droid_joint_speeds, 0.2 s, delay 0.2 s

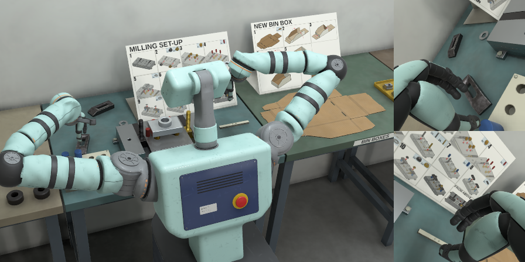R joints 151 92 -95 140 -120 107 -124, 420 -211 204, 0 0 -100, 97 -24 0, 28, tips 13 19 105, 20 59 105, 6 60 105. L joints 108 117 -78 135 111 -63 47, 452 303 123, 0 -1 -100, -95 33 -1, 34, tips 12 -16 104, 20 -63 106, 5 -63 106. Torso joints 115. Base. Camera -892 449 1135, 74 -31 -60, -36 -93 4

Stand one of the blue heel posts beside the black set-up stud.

[0.00, 0.00, 0.00, 0.00, 0.00, 0.00, 0.00, 0.65, 0.000, 0.000, 0.000, 0.000, 0.000, 0.000, 0.000, 0.000, 0.000, 0.02, 0.16, -0.18, -0.05, -0.07, 0.11, -0.07, 0.57, 0.000, 0.000, 0.000, 0.000, 0.000, 0.000, 0.000, 0.000, 0.000, 0.001, 0.000, 0.000, 0.00]
